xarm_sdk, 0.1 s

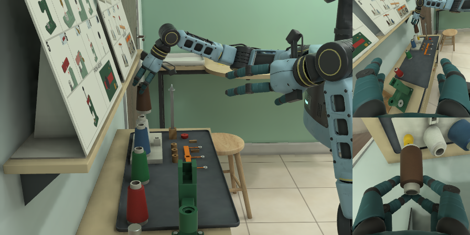R 631 -410 227, 52 -7 -85, 16 99 1, 37, tips 19 -26 130, 19 28 131, -19 6 125, -19 -7 125. L 333 229 383, 49 -76 -42, -87 -39 -29, 112, tips 19 66 131, 19 -66 131, -19 -66 131, -19 66 131. Base. Camera 519 1091 621, -1 -94 -33, -100 2 -2
right.set_servo_cartesian([631.0, -410.1, 226.6, 179.4, 31.8, 170.8])
right.set_gripper_position(282)
right.move_thumb(18.8, -25.7, 130.1)
right.move_index(18.6, 27.6, 130.9)
right.move_middle(-18.6, 6.5, 125.2)
right.move_ring(-18.6, -6.6, 125.1)
left.set_servo_cartesian([332.9, 228.8, 382.9, -145.4, -59.0, -96.5])
left.set_gripper_position(850)
left.move_thumb(18.6, 66.0, 131.1)
left.move_index(18.6, -66.2, 131.0)
left.move_middle(-18.6, -66.2, 131.0)
left.move_ring(-18.6, 66.0, 131.1)
base.move(0.0, 0.0, 0.0)

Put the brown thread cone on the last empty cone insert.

right.set_servo_cartesian([635.9, -419.9, 216.2, 179.4, 32.2, 169.5])
right.set_gripper_position(169)
right.move_thumb(18.8, -8.7, 125.3)
right.move_index(18.6, 0.2, 121.7)
right.move_middle(-18.6, 3.9, 123.5)
right.move_ring(-18.6, -4.1, 123.3)
left.set_servo_cartesian([332.8, 228.9, 382.9, -145.3, -59.0, -96.6])
left.move_thumb(18.6, 66.1, 131.0)
left.move_ring(-18.6, 66.2, 131.0)
base.move(-0.2, 0.0, 0.0)
